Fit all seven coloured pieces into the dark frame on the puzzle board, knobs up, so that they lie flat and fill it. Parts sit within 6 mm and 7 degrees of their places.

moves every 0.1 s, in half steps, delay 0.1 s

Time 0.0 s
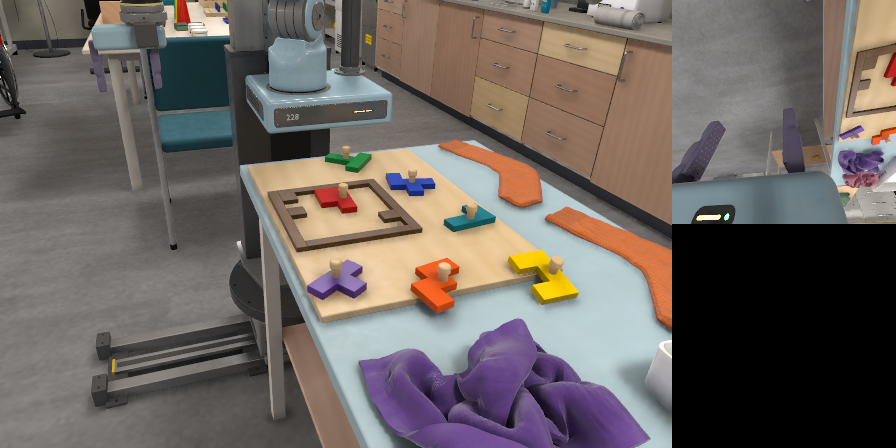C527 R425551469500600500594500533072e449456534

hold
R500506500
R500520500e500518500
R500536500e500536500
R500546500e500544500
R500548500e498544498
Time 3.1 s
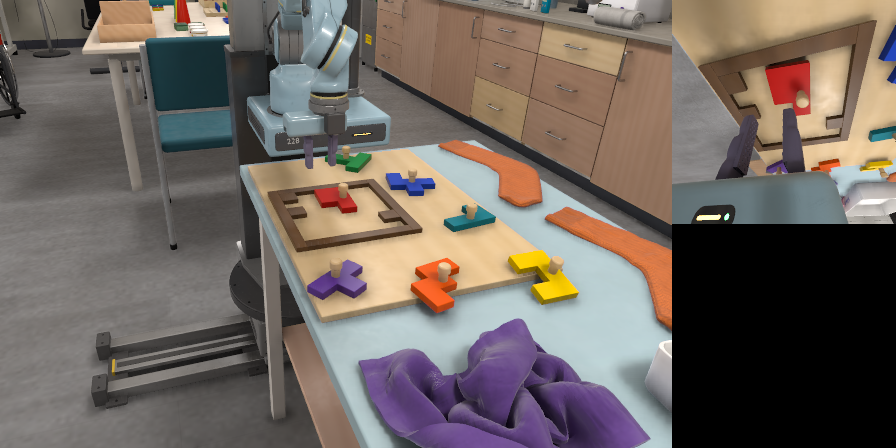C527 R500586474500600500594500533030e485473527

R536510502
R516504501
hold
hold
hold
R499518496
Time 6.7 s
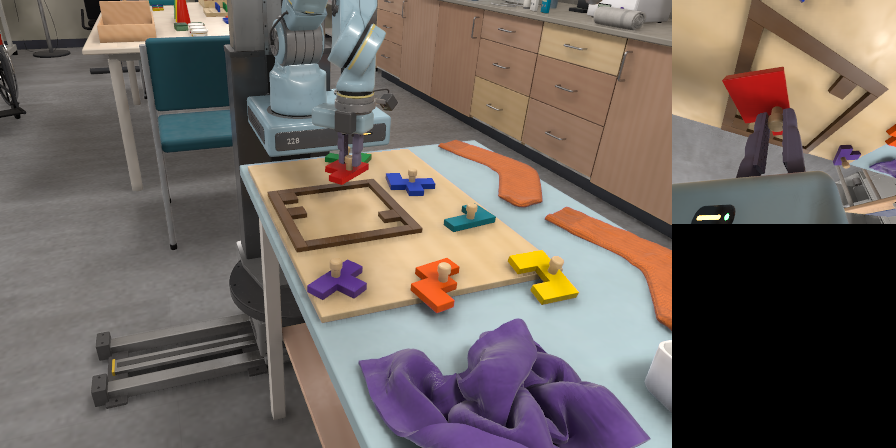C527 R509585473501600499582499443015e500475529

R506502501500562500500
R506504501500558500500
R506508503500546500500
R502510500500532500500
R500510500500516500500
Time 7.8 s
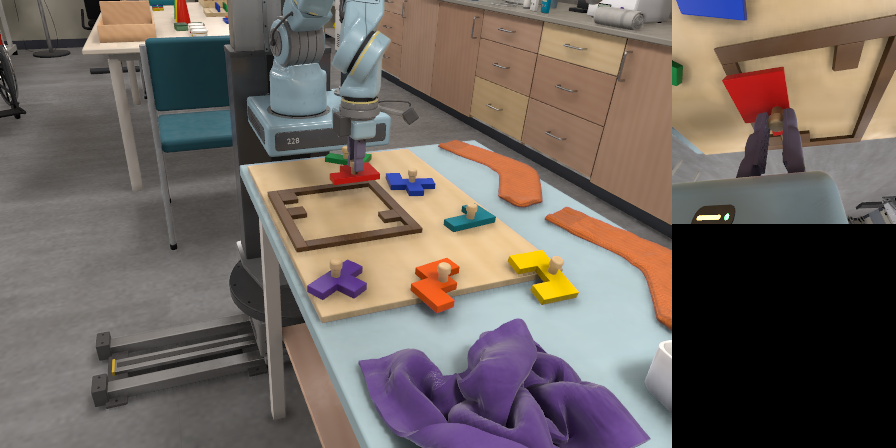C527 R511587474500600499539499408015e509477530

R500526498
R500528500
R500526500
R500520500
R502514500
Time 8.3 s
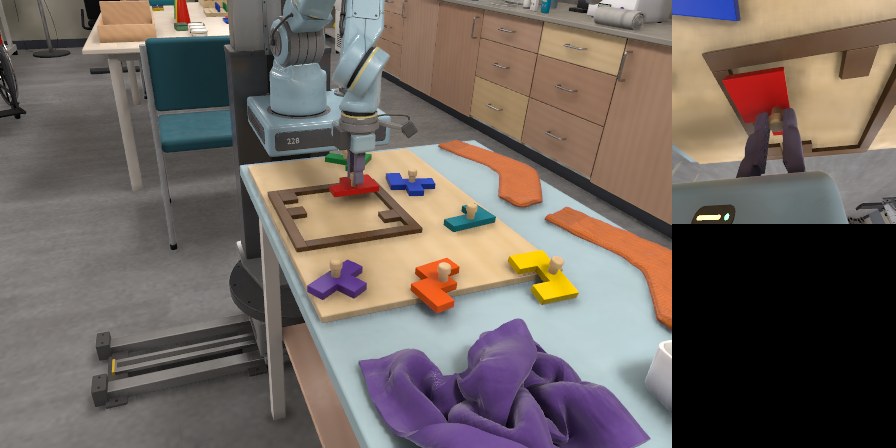C527 R511593474500600499539499408015e510481527

R502514500
R500512500
R500510500
R502506500
hold
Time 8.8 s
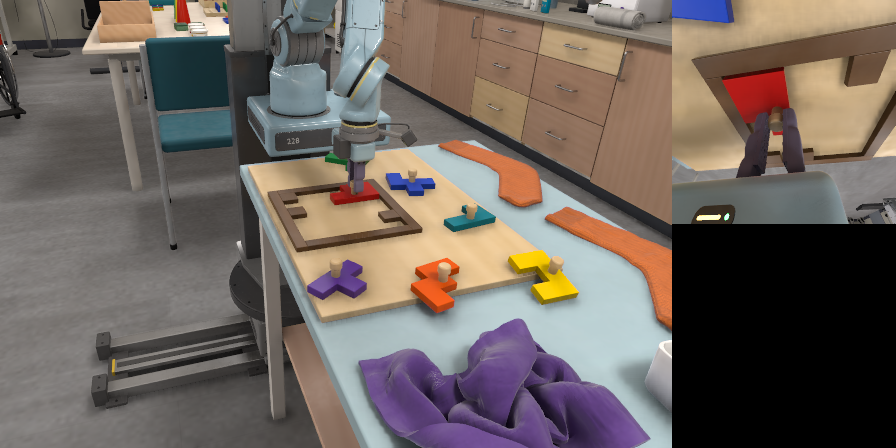C527 R511598474500600499539499408015e510483525

hold
R502502500500500500510
R502502500500500500509
hold
hold
R500494500
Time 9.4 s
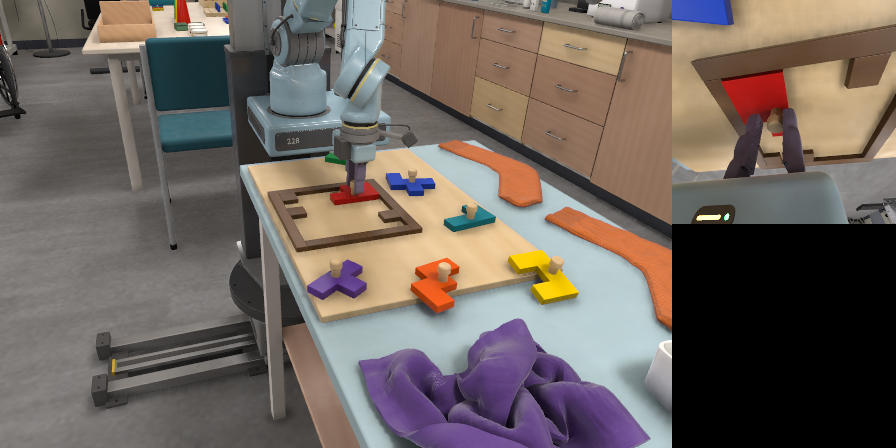C527 R511598474500600499539499408025e510483525

R501484496
R500472498
R499460504
R498460520503494496500
R498476544505488493500
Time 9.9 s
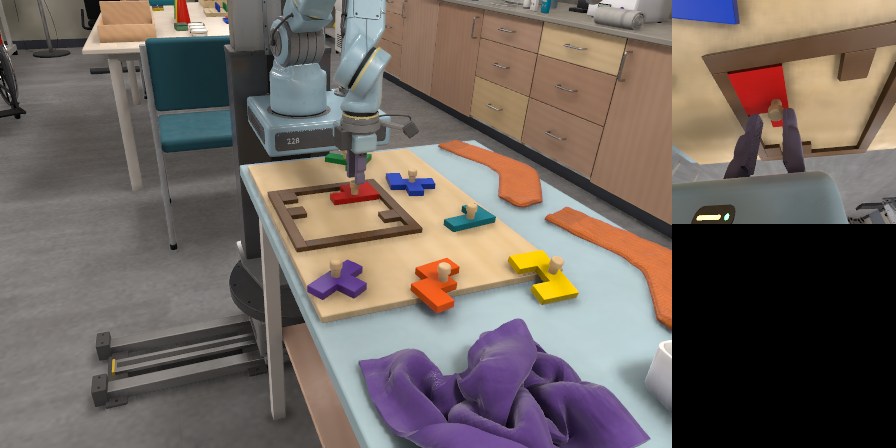C527 R511592474500600499539499408025e510480528

R496490570506480489505
R495496595509472483500
R495498609511470482500
R494500615513468482500
R495504609515470484500
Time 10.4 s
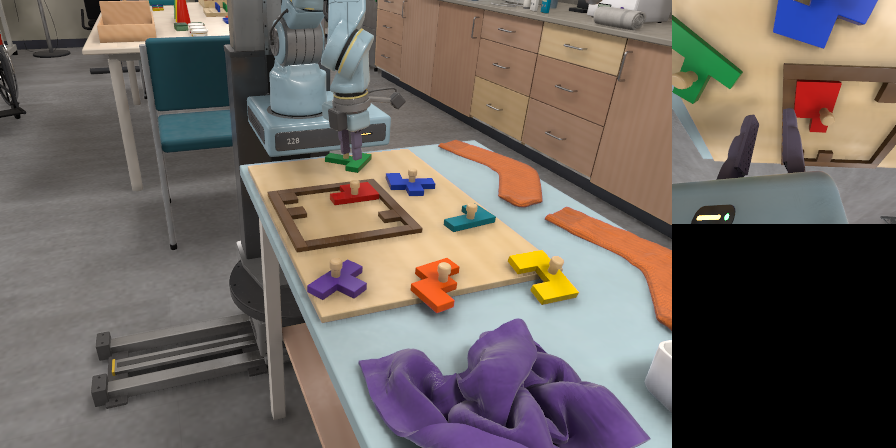C527 R510589495512599507557499418030e498470535

R494508604515470486500
R495510582512476488500
R496510558510484492500
R497506530505492497500
R500502512
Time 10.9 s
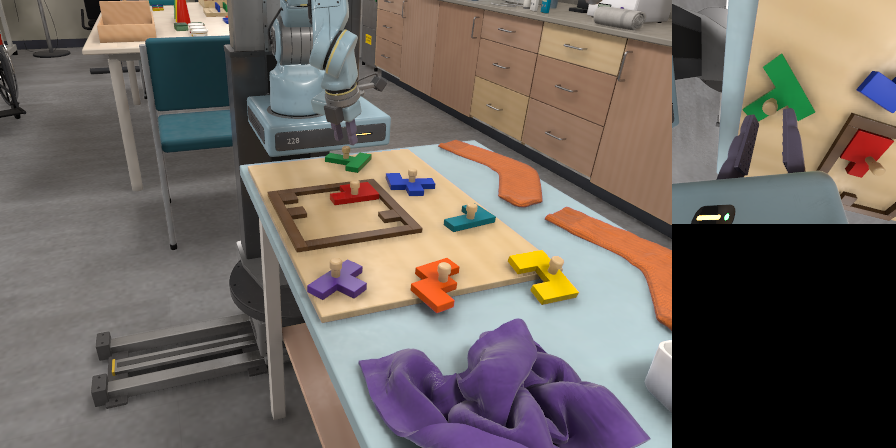C527 R509591519520595522575499434030e489466537

hold
hold
R500510498
R500522498
R500528498
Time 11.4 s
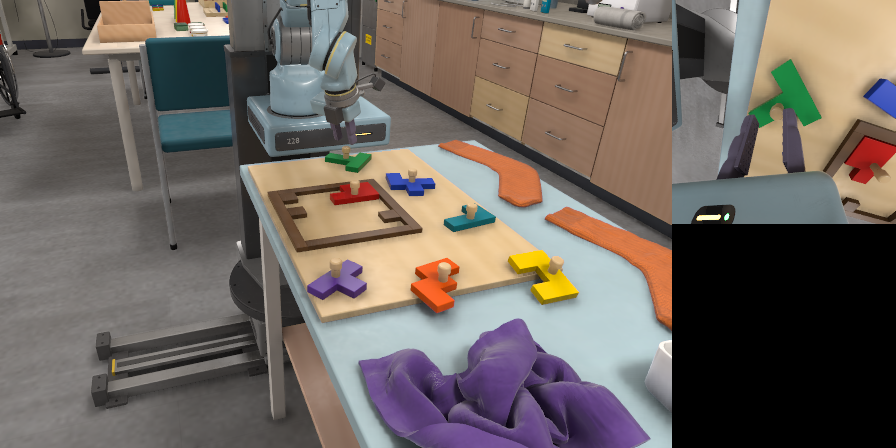C527 R509591521520595523576500435030e489467536

R500526502502500498500
R498518502
R498512502500500500500
hold
hold
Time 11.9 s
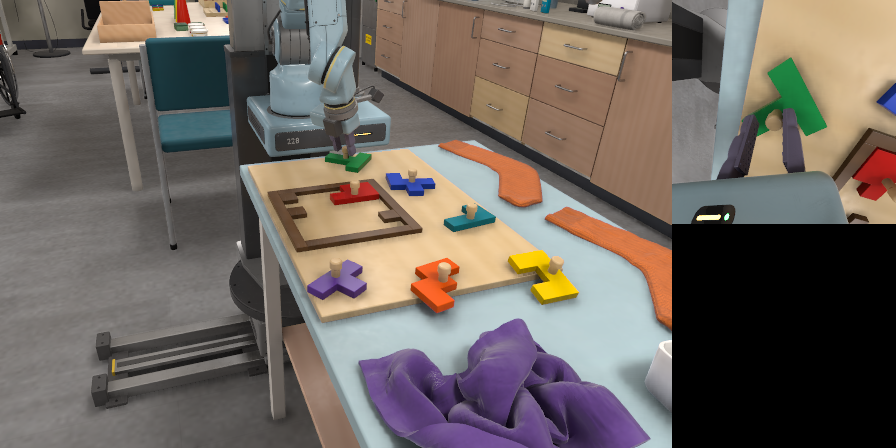C527 R508597521521595523576500435030e488471530

hold
R498500500500500500470
hold
hold
hold
hold
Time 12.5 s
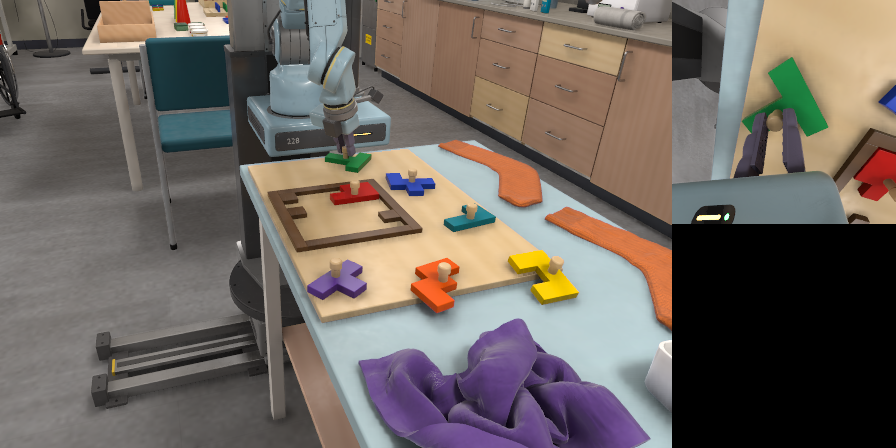C527 R508598521520595523576500435017e488471530

hold
hold
hold
R503488496
R502474490500504500500
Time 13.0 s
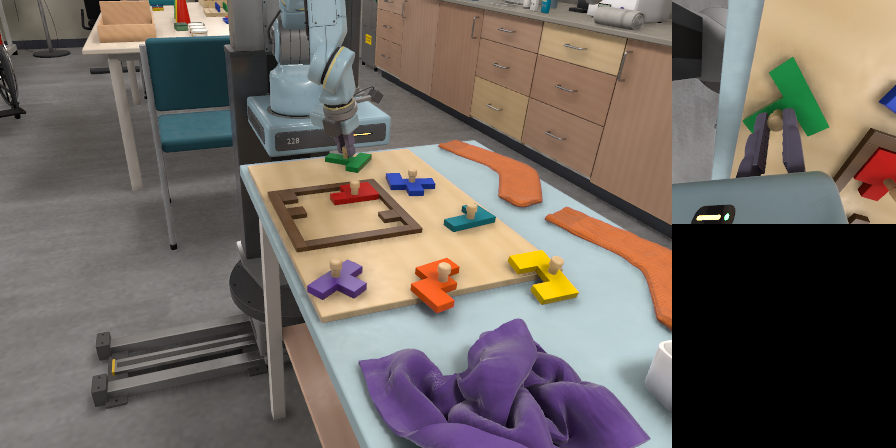C527 R508598521520595523576500435015e488471530

R505456470500512500500
R507444448500518500500
R512452423500526500500
R515472407500534500500
R515488395500538500500
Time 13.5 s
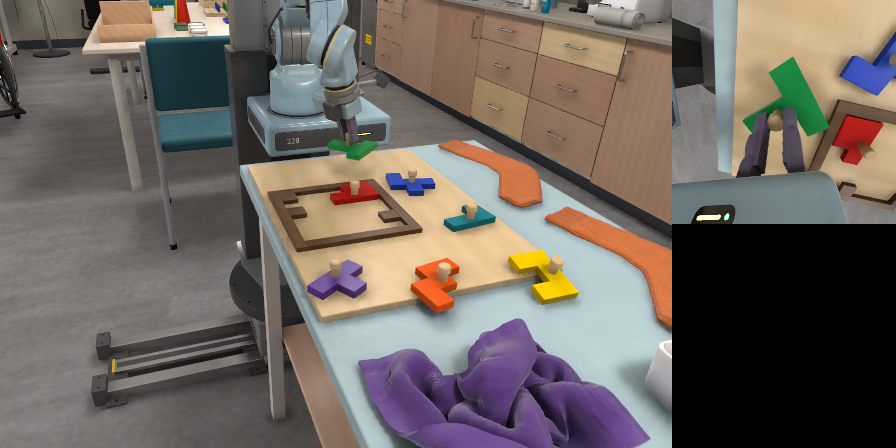C527 R510586510523595520566500425015e489466537

R515496395498538500500e505528462
R516500397498538500500
R515502395500540498500
R515502395500538498500
R515502395498538500500
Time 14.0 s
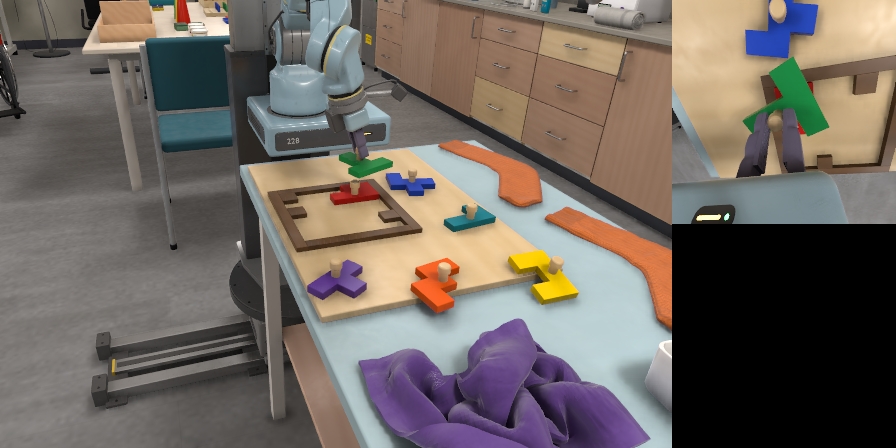C527 R513584484528595512538500408015e492474528

R514502399498536500500
R513502407498534500500
R509508426500526500500
R506512452500518500500
R503512474
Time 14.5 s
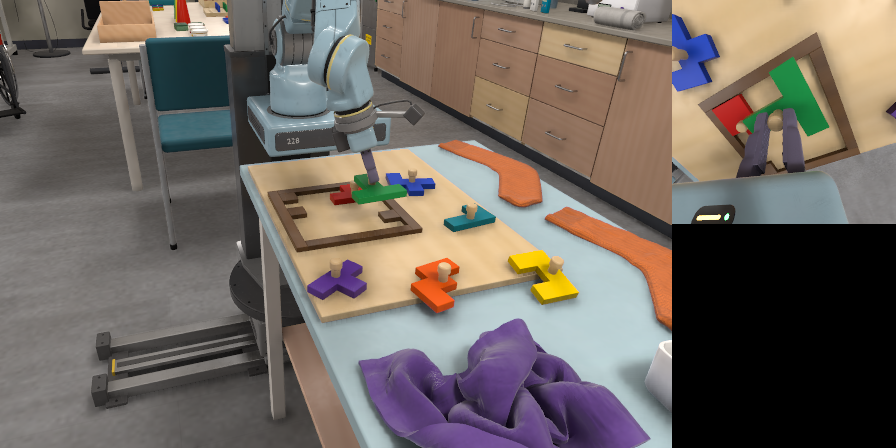C527 R517585456531595502504500400015e498485518

R501508492
R500504500
hold
hold
hold
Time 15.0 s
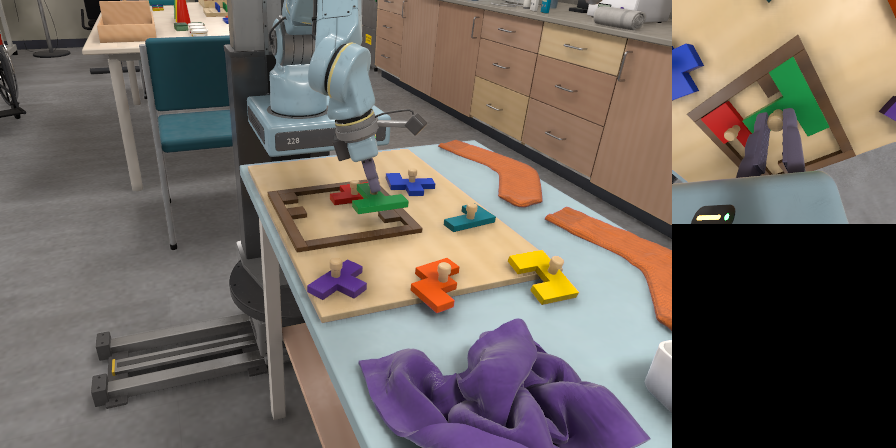C527 R518587452531595500500500400015e499488516

R500510500
R500520502500502500500
R500526500
R500528500
R500526500
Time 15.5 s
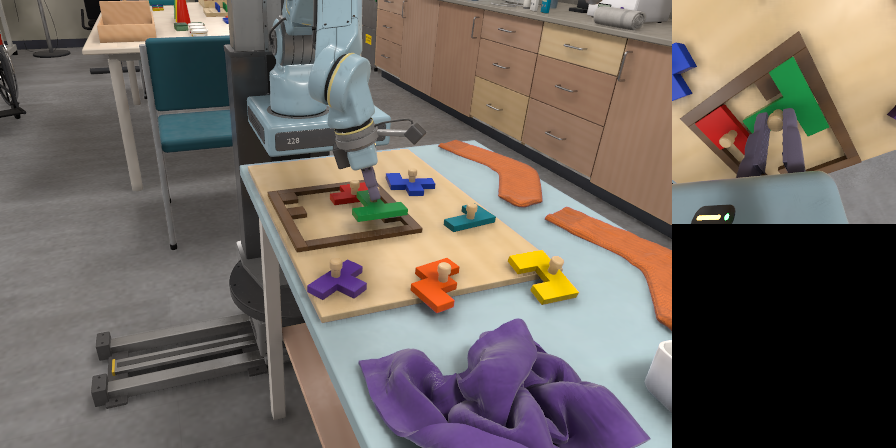C527 R518591452531595500499500400015e499489514

R500520500
R500514500
R500514500500498500500
R500512500
R502510498500498500500
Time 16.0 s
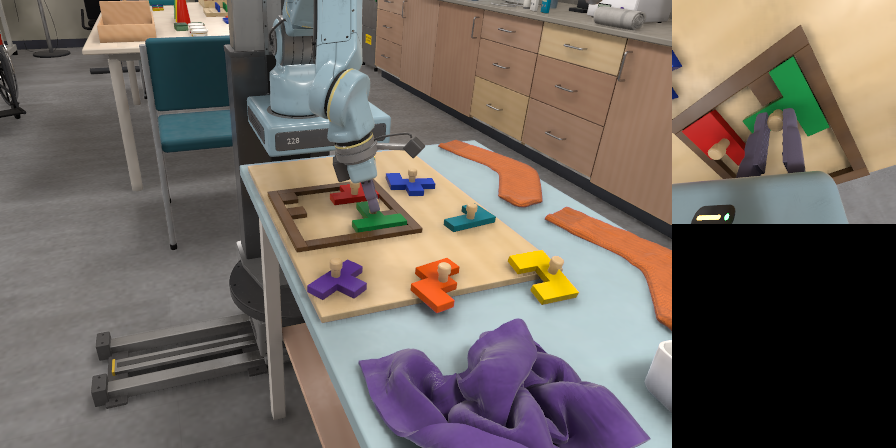C527 R518597452531595500500500400015e499492512

R502506498
hold
hold
R500502500500500500510
R500502500500500500509
hold
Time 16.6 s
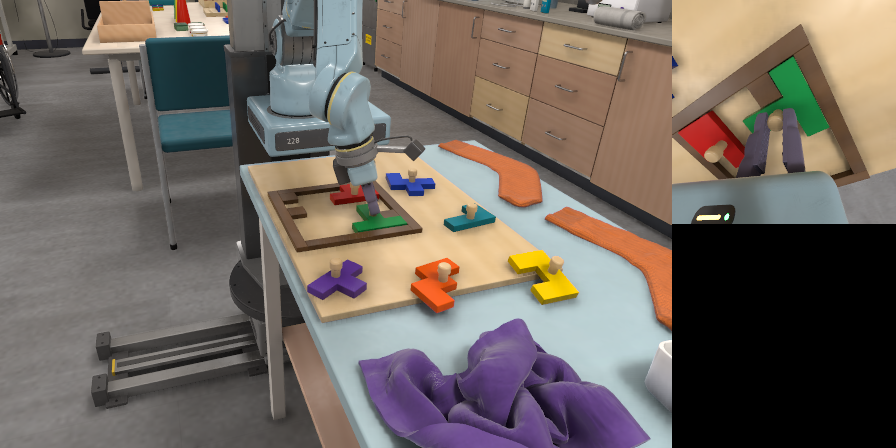C527 R518597452531595500500500400016e499493512

hold
R502494498
R501484496
R503470492
R510458492500502498500
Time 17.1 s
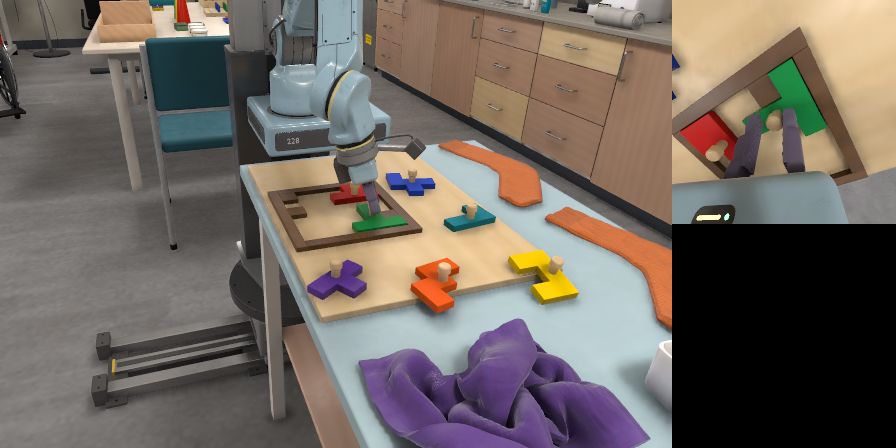C527 R518597452531595500500500400025e499493512

R526460482501506492500
R547474466502512486500
R570490452504516480505
R586496442503520474500
R595498436503522472500
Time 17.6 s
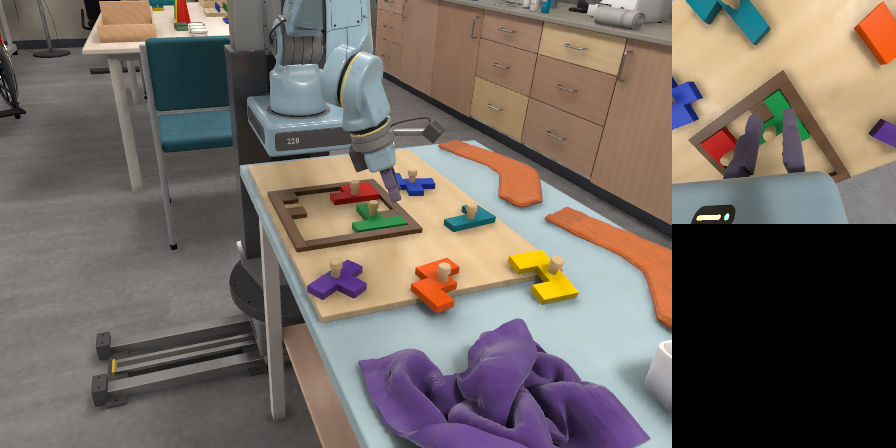C527 R528588444540592499492502400027e501494511

R595498436503522472500
R595498434499522469500
R593498435497522471500
R593498433497524471500
R595498432497524471500
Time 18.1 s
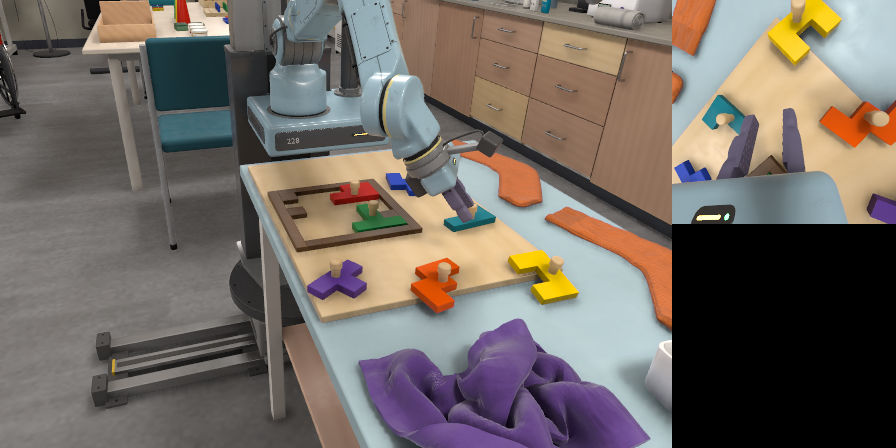C527 R551587428560579491475508403030e505511503

R587500436497522473500
R575506446496518477500
R563508452496516479500
R545508463495512485500
R529506475496508491500
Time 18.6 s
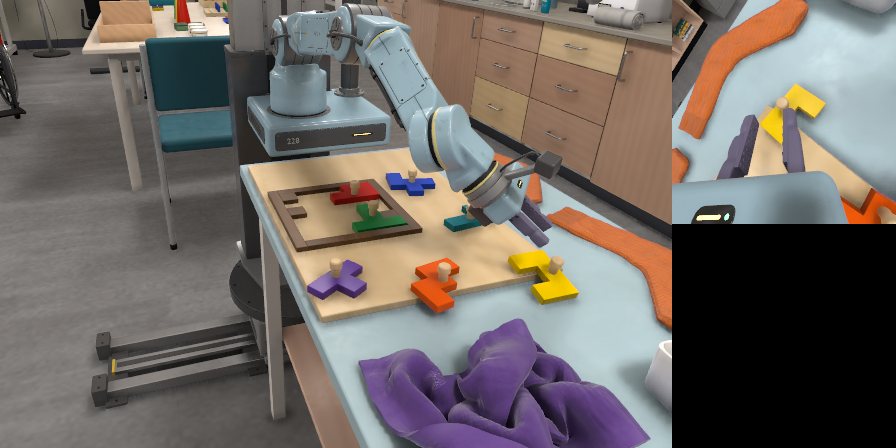C527 R576588411575562476459514410030e512536498

hold
R505502497498502498500
hold
hold
R498512500505500497500
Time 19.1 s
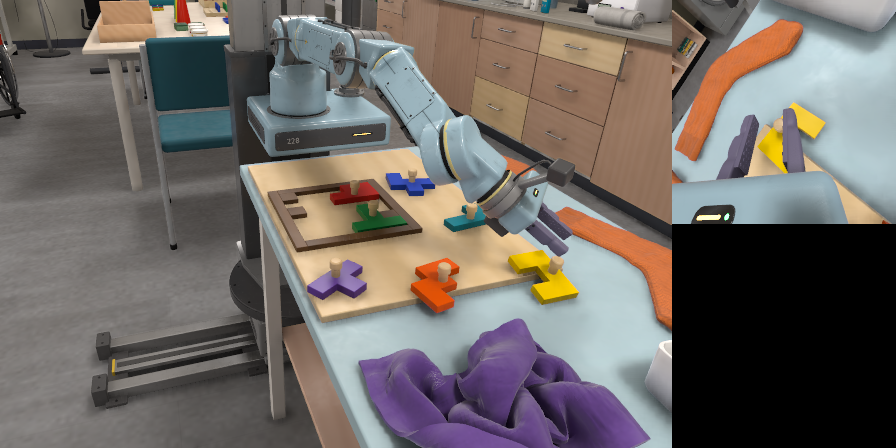C527 R580588408576558471456515411030e513544498

R498520502507500495500
R500526502507500497500
R503524505
R503524505
R501520504
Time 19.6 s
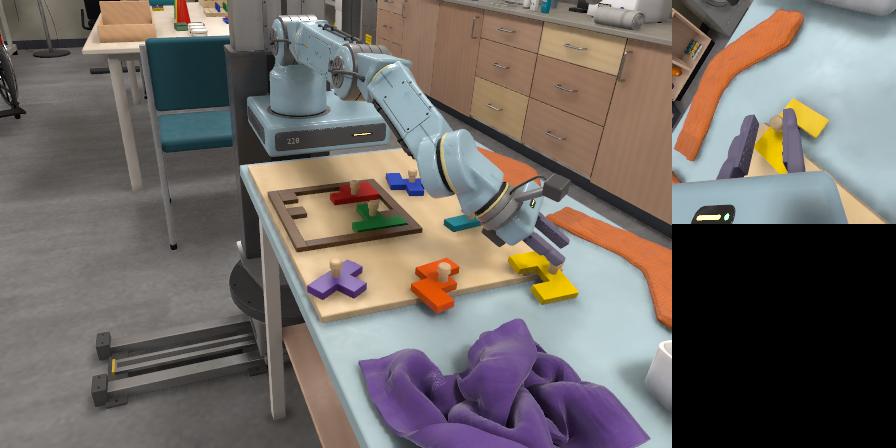C527 R580593408578557474456519412030e512550497

R501514504
R503510505
hold
hold
hold
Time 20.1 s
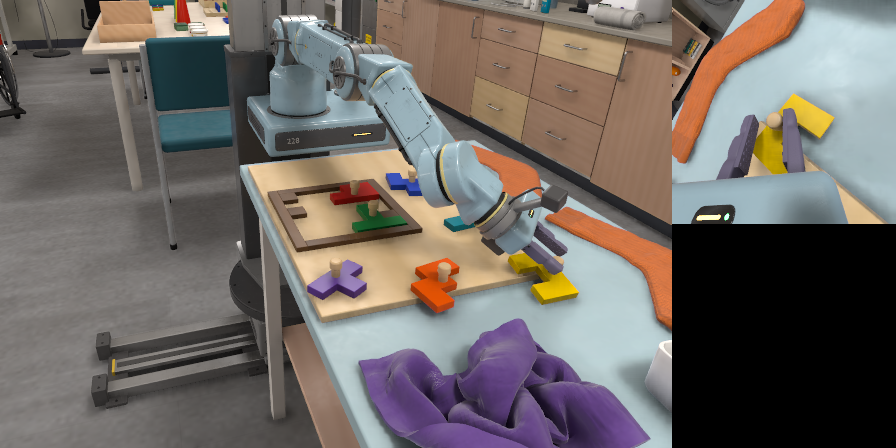C527 R581597410578557474456519412030e513549498

R500500500500500500470
hold
hold
hold
hold
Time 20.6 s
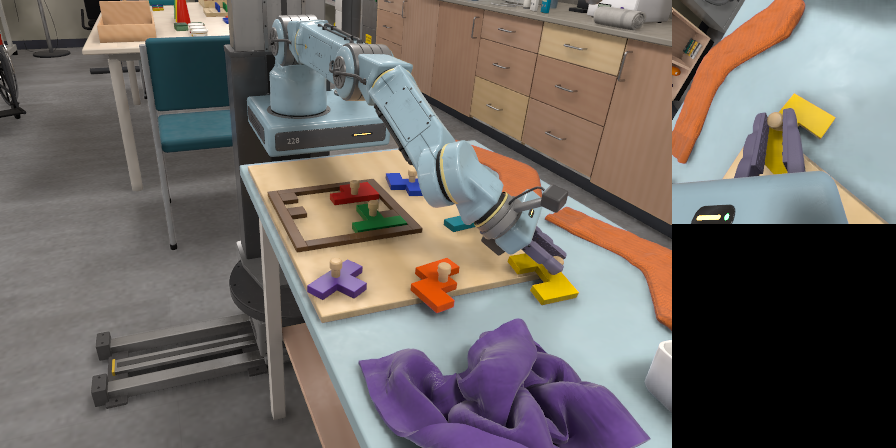C527 R581597410578557474456519412017e513549498

hold
hold
hold
R495490503500498500500
R491474506498494500500
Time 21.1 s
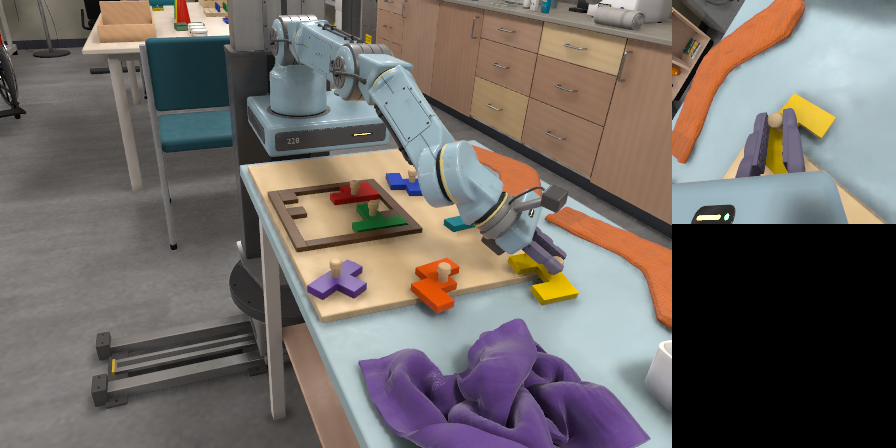C527 R581597410578557474456519412016e513549498

R476452522496484499500
R460442540496470499500
R439446558494456497500
R426466572494446497500
R419482579495442495500
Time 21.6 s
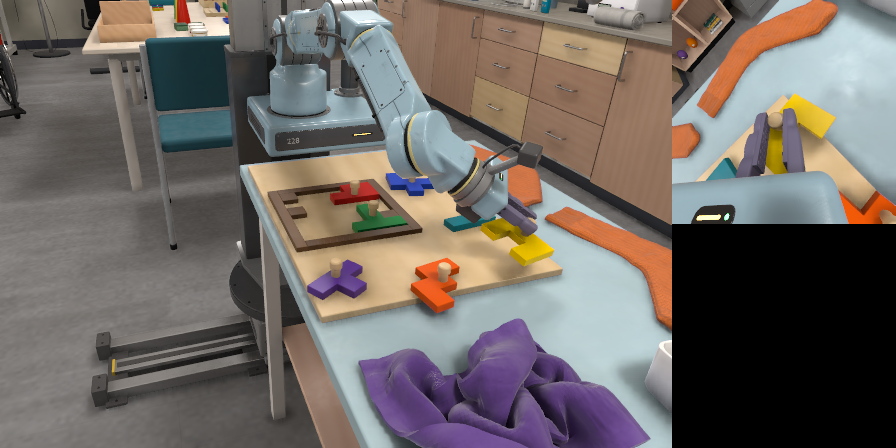C527 R570585420583555492481515403016e506531497

R417494581495440495500
R413500580495438493500
R413500580495438493500
R411500580495438493500
R413498578497440493500
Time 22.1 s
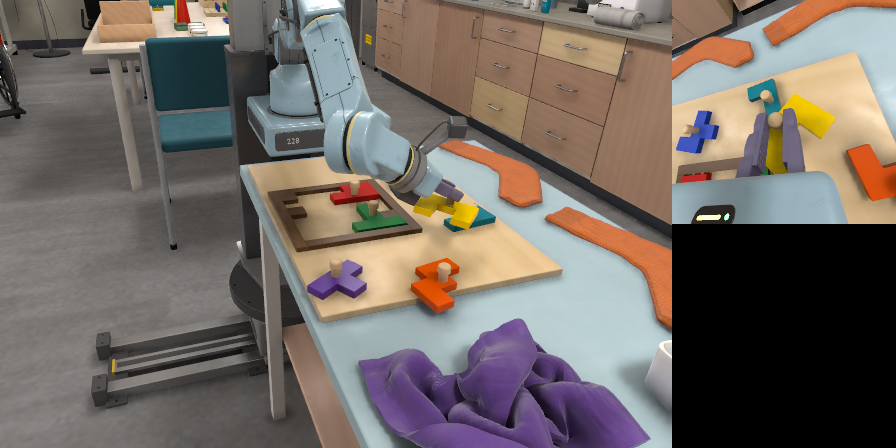C527 R546583442578551536537508407016e490523495

R411500578499440492500
R411500578499440492500
R414500574499442492500
R419502569499444492500
R434508553501456494500
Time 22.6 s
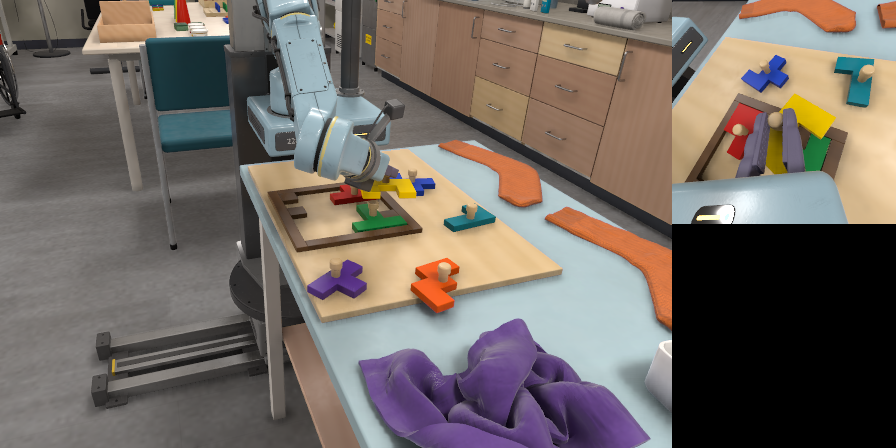C527 R525583461555548568577503436016e479520495

R453510536503470496500
R476510518502484498500
R493510505500494500500
hold
hold
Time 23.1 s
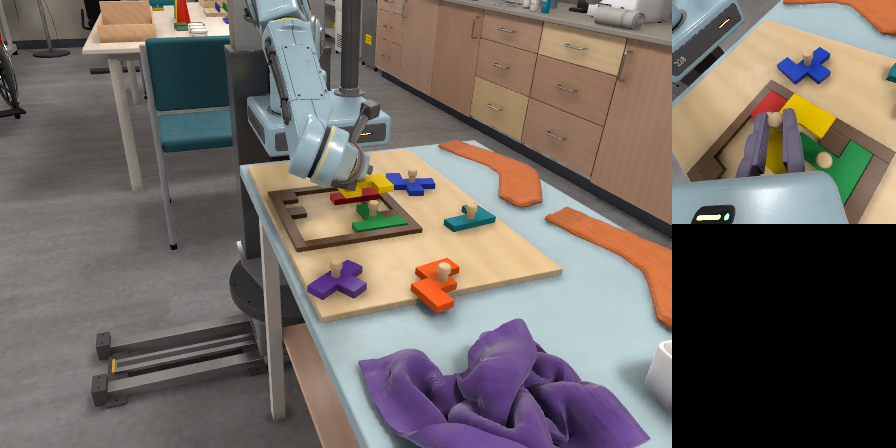C527 R514585469539545580590500456016e475520495

hold
R500510500
R500520500
R500528500
R500528500
R500524500
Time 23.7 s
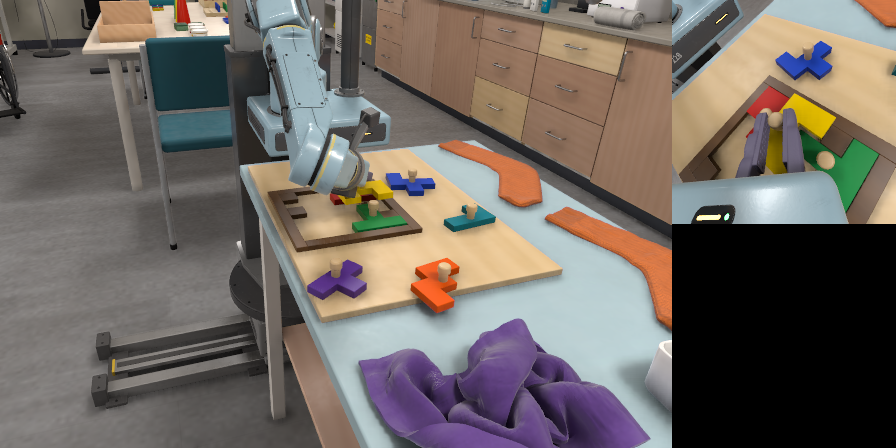C527 R514589469539546580590500456016e475522494

R500520500
R500516500
R502514500
R502512500
R500512500
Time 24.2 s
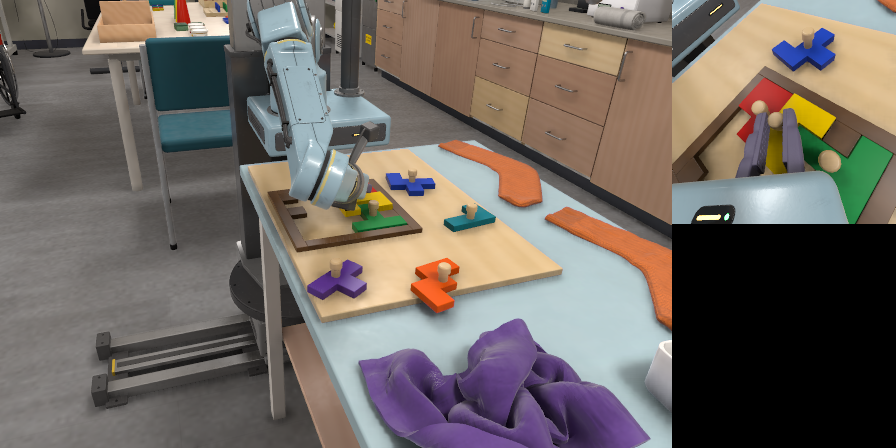C527 R514594469539546580590500456016e476526493

hold
R500506500500500500500
hold
hold
R500504500500500498510
